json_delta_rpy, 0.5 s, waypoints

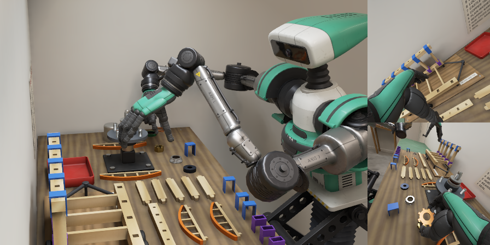R 441 -402 945, -27 21 -94, 55 84 3, 30, tips 15 16 124, 15 77 126, 6 45 63, -10 43 56, -22 42 51. L 583 110 1095, 0 0 -100, -100 0 0, 96, tips 15 12 123, 21 -106 124, 4 -106 125, -13 -107 122, -28 -104 102. Base. Camera 819 1328 1541, -25 -92 -31, -97 25 2

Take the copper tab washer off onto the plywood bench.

{"right": {"position": {"x": 0.9, "y": 0.5, "z": -55.4}, "grip": 0.15, "thumb": {"thumb_x": 0.1, "thumb_y": 11.6, "thumb_z": -2.0}, "index": {"index_x": 1.3, "index_y": -12.6, "index_z": -1.8}, "middle": {"middle_x": 0.0, "middle_y": 0.1, "middle_z": 0.0}, "ring": {"ring_x": -0.1, "ring_y": 0.3, "ring_z": -0.2}, "little": {"little_x": 0.7, "little_y": -0.9, "little_z": 0.6}}, "left": {"position": {"x": 0.0, "y": 0.1, "z": -0.1}}, "base": {"forward": -0.1, "left": 0.1, "turn_left": 0.0}}
